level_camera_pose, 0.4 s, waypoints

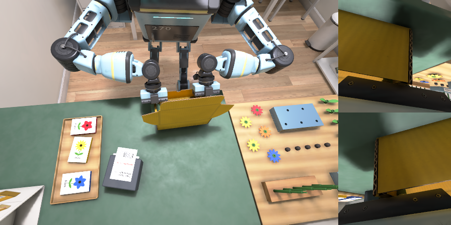R -34 679 290, 9 78 -62, 99 0 14, 9. L 193 677 329, 9 77 -64, 99 0 15, 9. Base. Camera 707, 3 91 41, 100 -4 0
R492670323509578438599500514009 L548669332509577436599500515009 B500500500

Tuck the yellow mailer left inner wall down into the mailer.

R491663324508584446599499514032 L548674332510576436599500515007
